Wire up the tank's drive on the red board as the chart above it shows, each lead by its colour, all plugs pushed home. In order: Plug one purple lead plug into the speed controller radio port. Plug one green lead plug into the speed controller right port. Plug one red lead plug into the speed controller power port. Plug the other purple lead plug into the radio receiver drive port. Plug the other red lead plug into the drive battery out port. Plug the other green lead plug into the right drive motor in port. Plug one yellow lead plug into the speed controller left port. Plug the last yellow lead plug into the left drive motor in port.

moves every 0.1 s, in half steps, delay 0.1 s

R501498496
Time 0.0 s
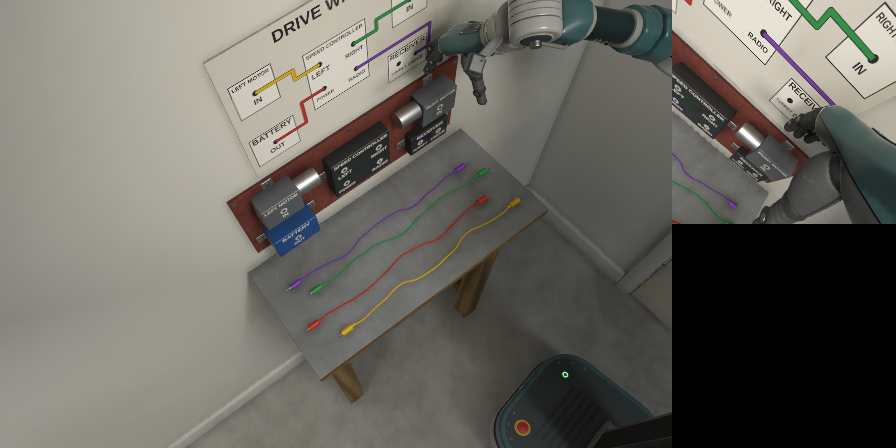C563 R536682409500600500428500570096t515488623i521606624m504606625r487607622l472604602e629668406

Rm500498500
Ri498500500m500481499r500489501l500498501
Ri496500500m500456485r500458494l502476507
R499500496i495500500m502444462r502436467l506446496
Rm502458456r503449447l507439468
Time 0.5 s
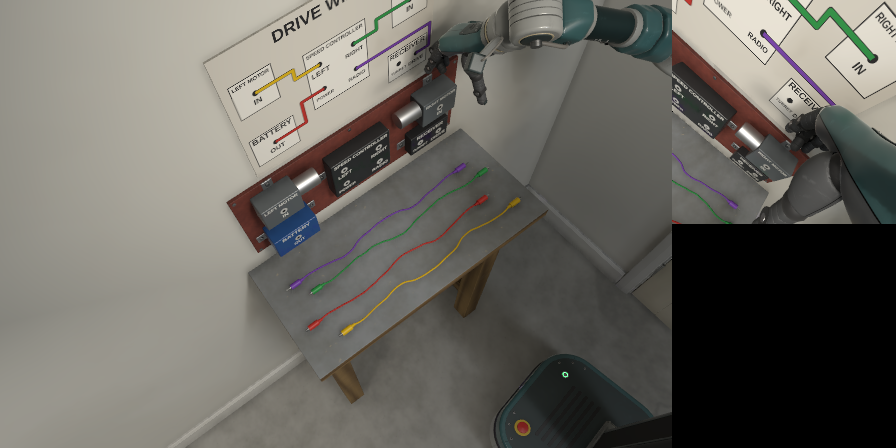C563 R536682409499600499428500570081t515488623i517606624m504562610r488563614l474578609e629668406

Ri498500500m502482468r502476456l504462454
Rl502488463
Rm500499494l500500483
Rm500500496r500501495l501500494
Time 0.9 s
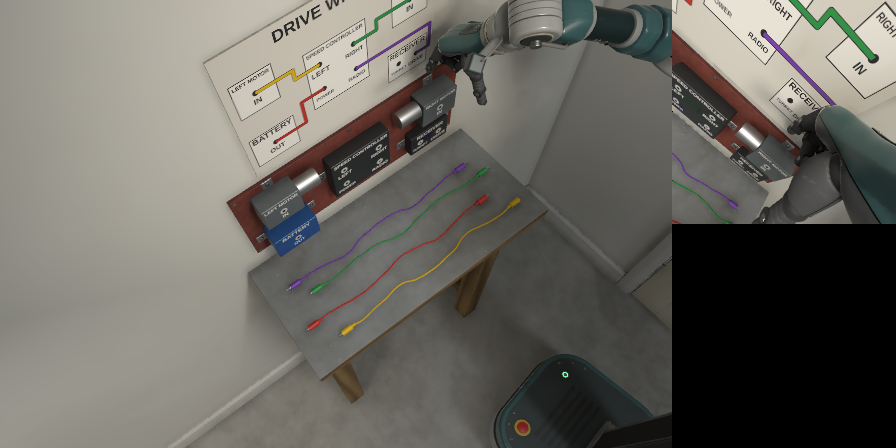C563 R536682409500600499428500570072t515488623i516605624m506544578r490539570l479539562e629668406

Rr500500498
R501498498r500500498
R502498499r500500499 B500502500
R504498499
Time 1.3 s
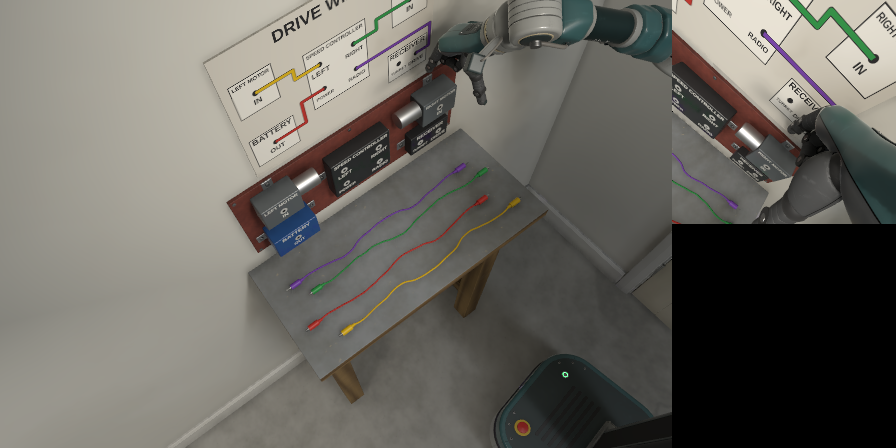C563 R536682409500600499428500570072t515488623i516605624m506544575r490540567l479539559e629668406

R505500497 B501503499
R504500499 B501504499
R506500502r500500499 B501505499
R506498500 B501505499
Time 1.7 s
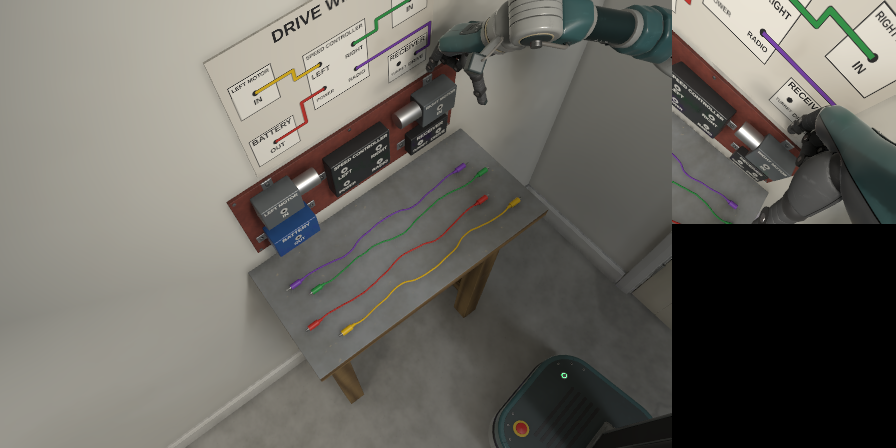C563 R536682409500600499429500570072t515488623i516605624m506544575r490540567l479539559e629668406

R508498500 B501505499
R510498503 B501506499
R510498503500498500500 B501507499
R510498503 B501508498
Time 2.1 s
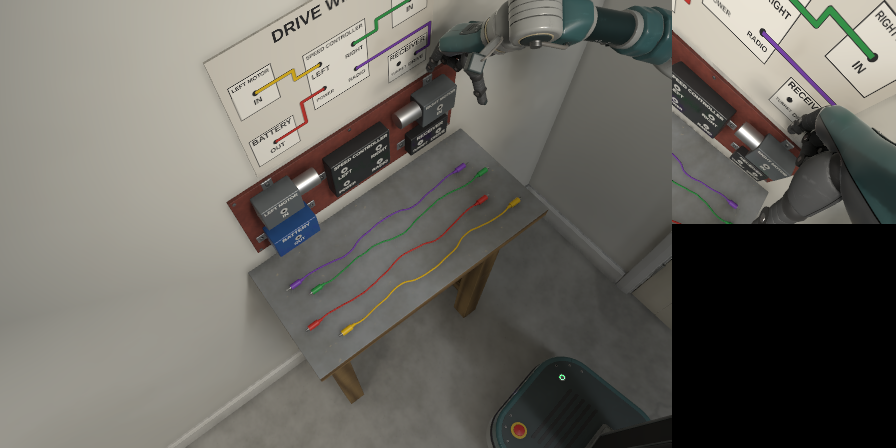C563 R536682409500600499428500570072t515488623i516605624m506544575r490540566l479539559e629668405

R510498503 B501509498
R511498505 B501509498
R511500505 B502509498
R513500506 B502510498
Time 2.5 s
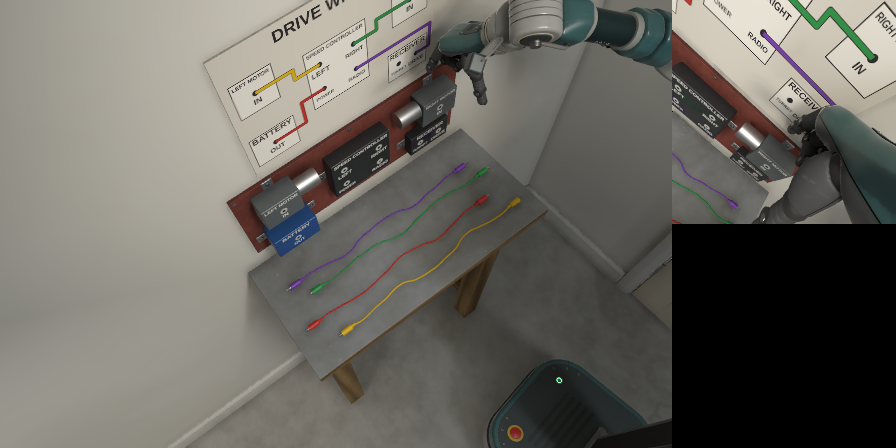C563 R536682409499600499429500570072t515488623i516605624m506544575r490540566l479539559e629668403

R514498508500498500500 B502511498
R515498506 B502512498
R515498504 B502512498
R517500507 B502512497
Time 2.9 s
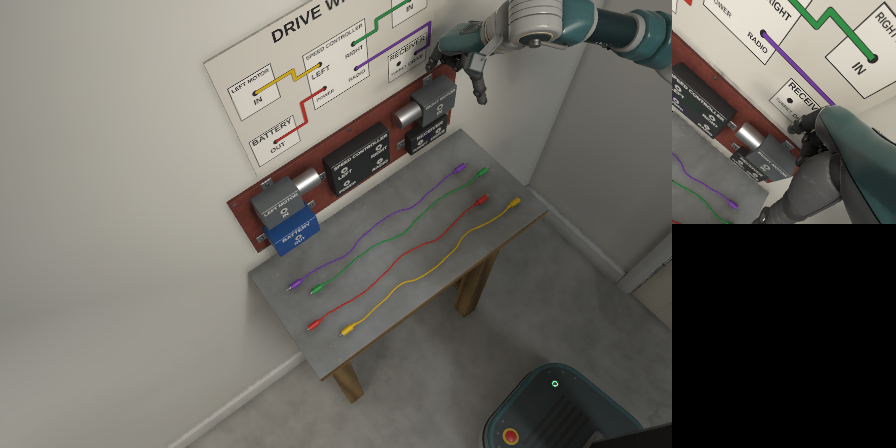C563 R536682409499600499428500570072t515488623i516605624m506544575r490540566l479539559e630668402

R516500509 B502513497
R518500509500498500500 B502513497
R516498509 B502514498
R518498509 B502514498
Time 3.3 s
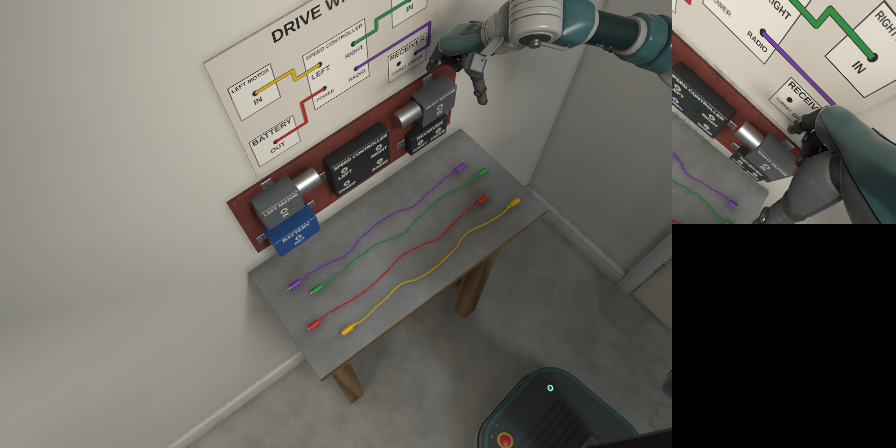C563 R536682409499600499428500570072t515488623i516605624m506544575r490540566l479539559e630668399

R518500509 B502515497
R520500510500498500500 B502515497
R520498510 B502515497
R520498510 B503516497
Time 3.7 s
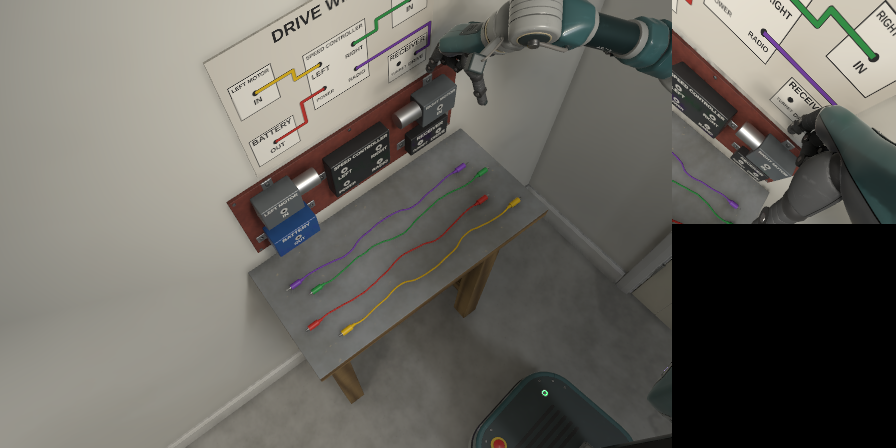C563 R536682409499600499428500570072t515488623i516605624m506544575r490540566l479539559e630669395

R520498510 B503516496
R520498512502498499500 B503516496
R522498512 B502516497
R524498513500498500500 B502517497
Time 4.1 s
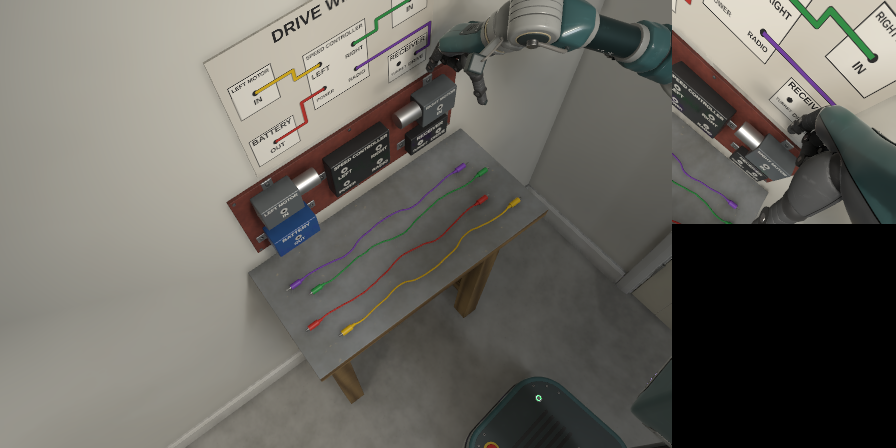C563 R536682409500600500429500570072t515488623i516605624m506544575r490540566l479539559e630669392

R522498510 B503517497
R520500510 B503518496
R520500512500498500500 B503518497
R522500512 B503518497
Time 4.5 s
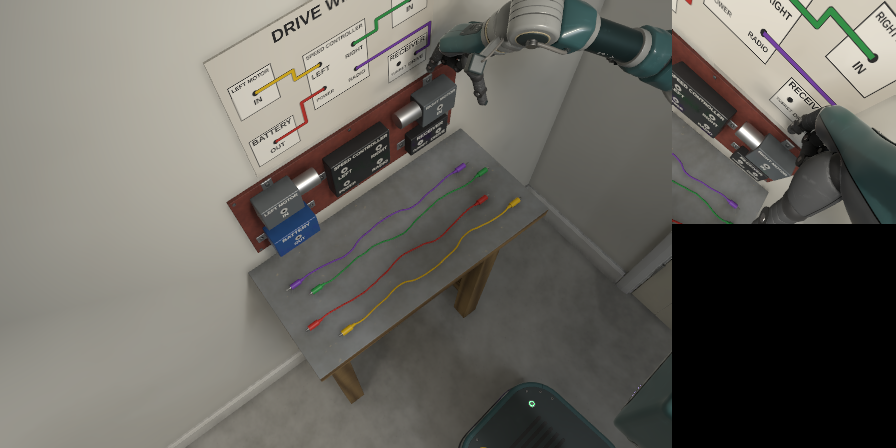C563 R536682409500600500429500570072t515488623i516605624m506544575r490540566l479539559e629669387

R524498511e517508498 B503517497
R524498513 B502517496
R524498513500498500500 B502517496
R524498513 B503518496
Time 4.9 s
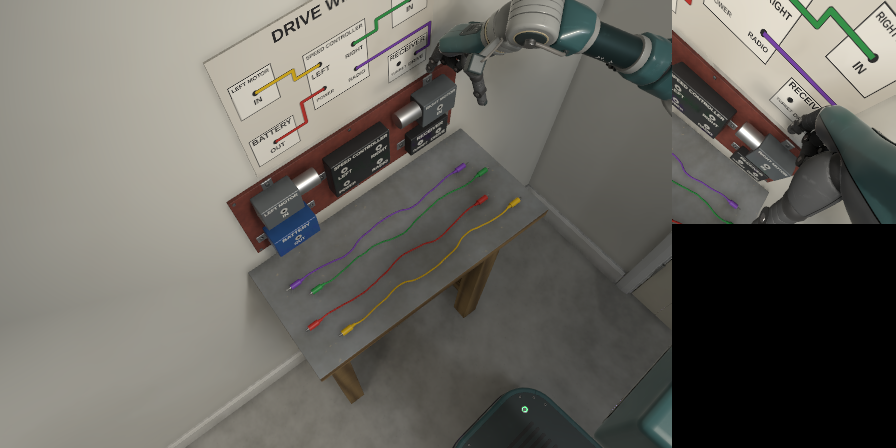C563 R536682409499600500429500570072t515488623i516605624m506544575r490540566l479539559e629670383

R522500512 B503518496
R520500512500498500500 B503517497
R522498512 B503517497
R524498513 B503517497
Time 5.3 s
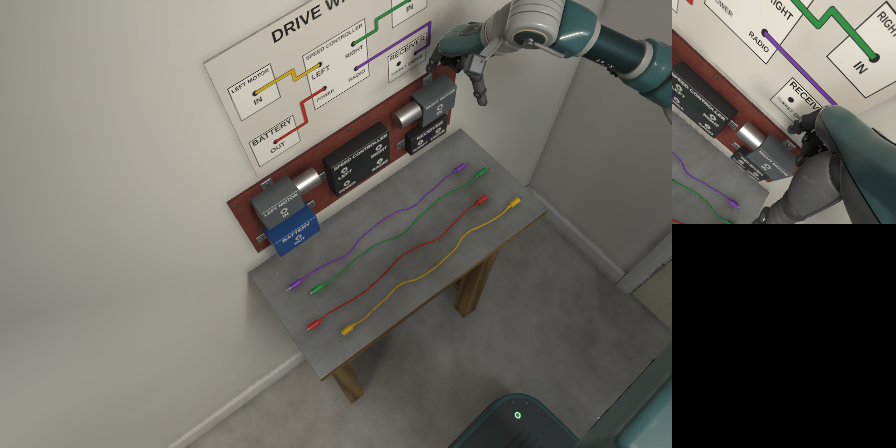C563 R536682409499600499428500570072t515488623i516605624m506544575r490540566l479539559e628670379

R522498512 B502517496
R520498510500498500500 B502517497
R522498510 B503517497
R522498510 B503517497
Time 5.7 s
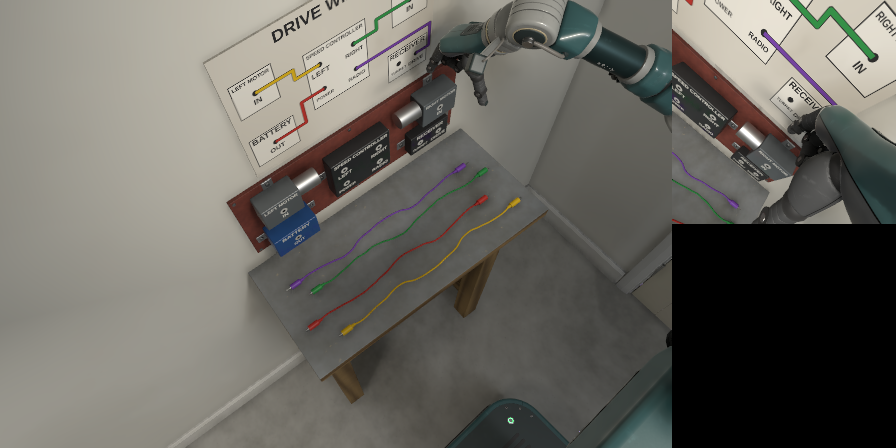C563 R536682409499600499429500570072t515488623i516605624m506544575r490540566l479539559e627669373

R520500512 B503516496
R518500511500498500500 B502516496
R520498510 B502515497
R520498510 B502515497
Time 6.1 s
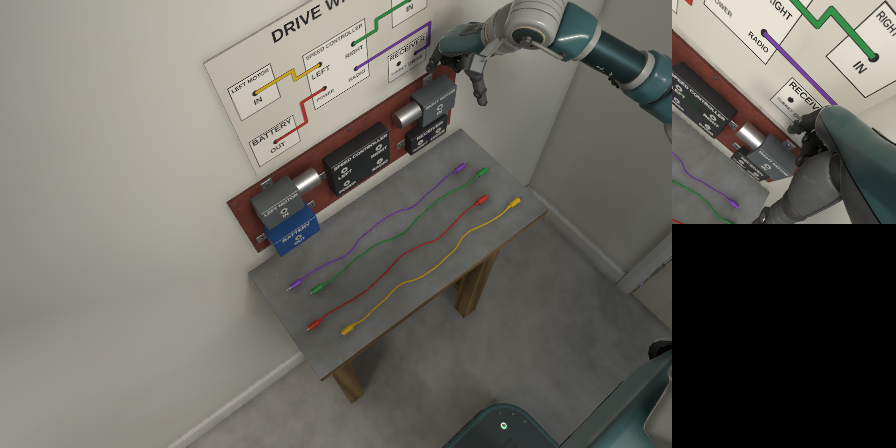C563 R536682409499600499429500570072t515488623i516605624m506544575r490540566l479539559e625669368

R518498509 B503515497
R518498509501498498500 B503515497
R516498509 B502514498
R516498509 B502513498
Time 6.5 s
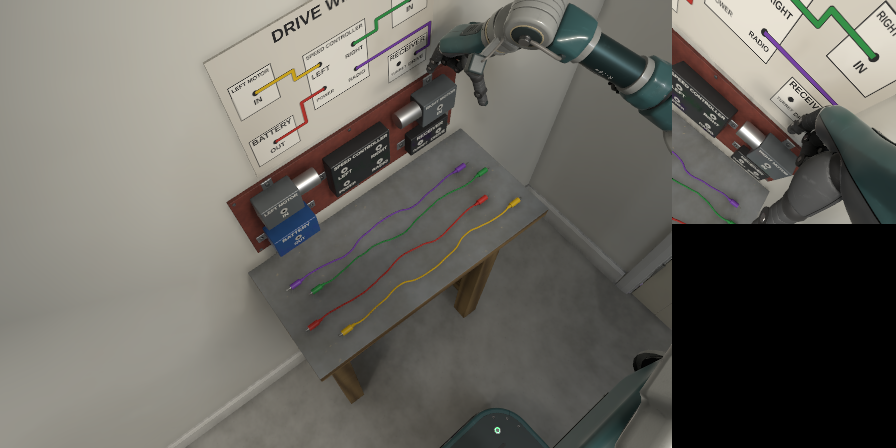C563 R536682409500600499429501570072t515488623i516605624m506544575r490540566l479539559e623669364

R517498507 B502513497
R517498507502498501500 B502513497
R515498506 B502512497
R515498506 B502511498
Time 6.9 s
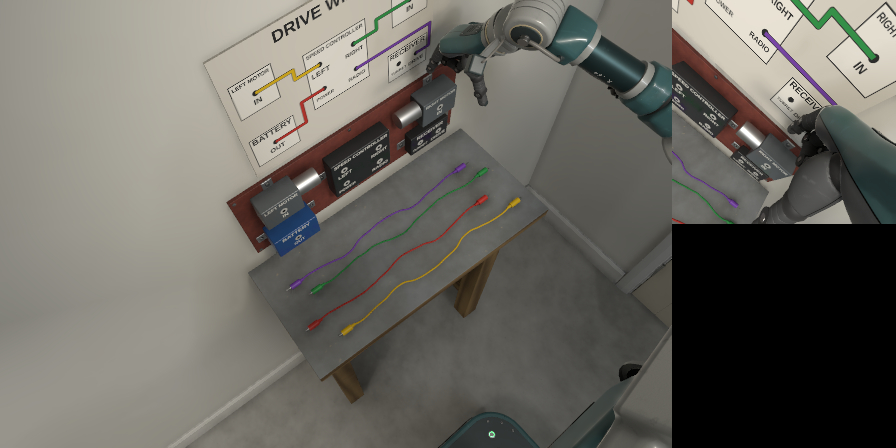C563 R536682409500600500429500570072t515488623i516605624m506544575r490540566l479539559e622668361

R514500508 B502511498
R512500508 B502511498
R511498505 B501510498
R510496503500498500500 B501509498
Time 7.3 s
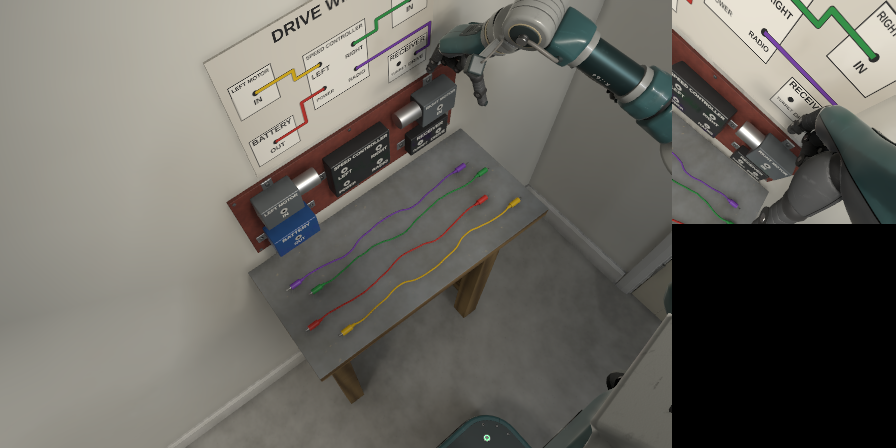C563 R536683409500600500429500570072t515488623i516605624m506544575r490540566l479539559e621668358

R512498503 B501508498
R512498503 B502508498
R510500503 B501507499
R506498502 B501507499
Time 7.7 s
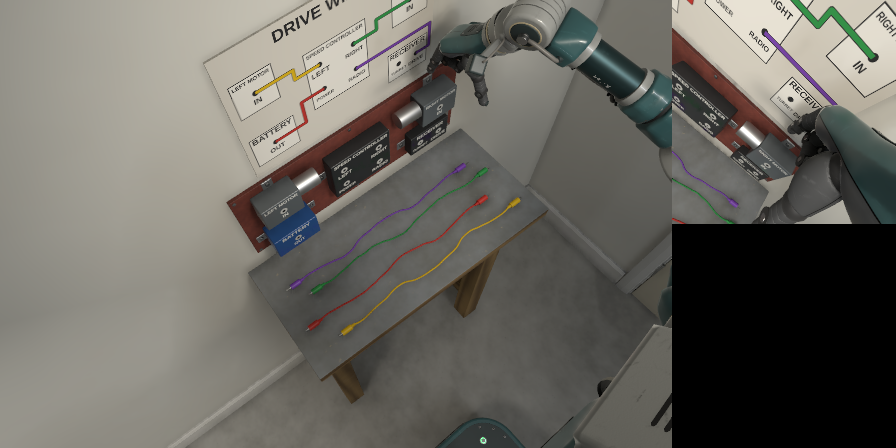C563 R536682409500600500429500570072t515488623i516605624m506544575r490540566l479539559e619668354

R506498500 B501506499
R506498500 B501505499
R506498502 B501505499
R506498502 B501504499
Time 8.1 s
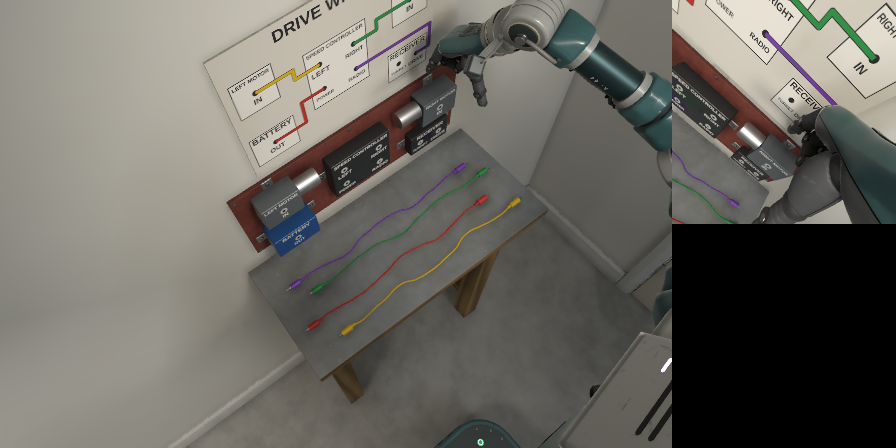C563 R536682409500600500429500570072t515488623i516605624m506544575r490540566l479539559e618668353

R504498499 B500503499
B500502500
hold
R501498496 B500501500
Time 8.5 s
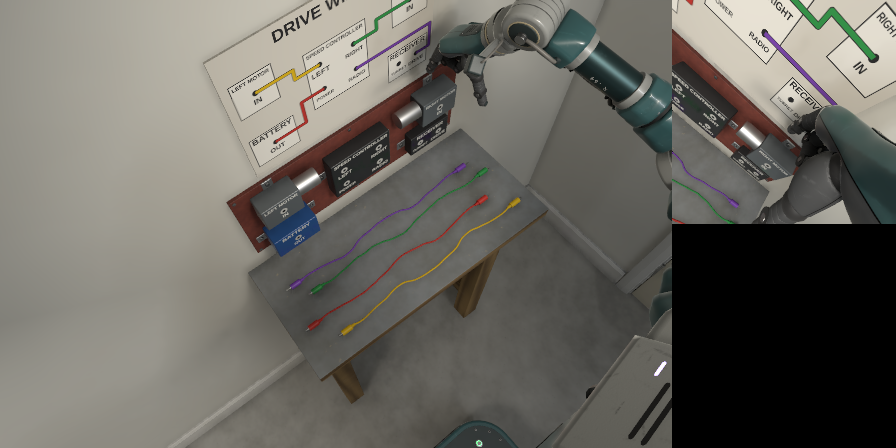C563 R536682409500600500429500570072t515488623i516605624m506544575r490540566l479539559e617668352

hold
hold
hold
R497500495
R488502491498500506500
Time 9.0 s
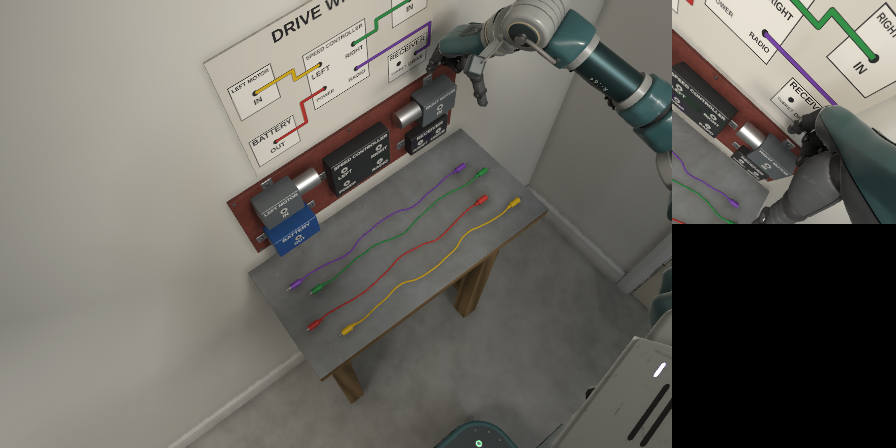C563 R536682409500600500429500570072t515488623i516605624m506544575r490540566l479539559e617668352

R471506484492502512500
R455510475489504518500e496506501
R437512466485506525500e496506501
R423514454479508534500e494514500
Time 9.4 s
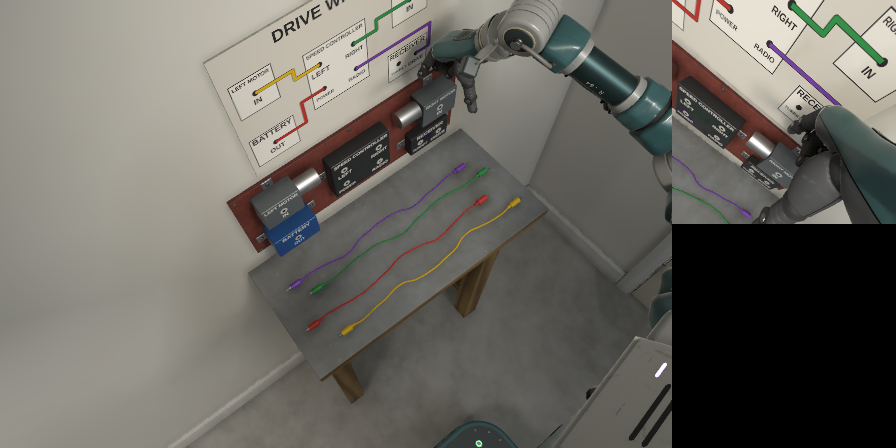C563 R528684405490599494431497572072t515488623i516605624m506544575r490540566l479539559e616669352

R414516444469510539500e489520501
R406514433459510545500e487524501
R402510424452512549500e490524499
R401506415441516550500e488528499
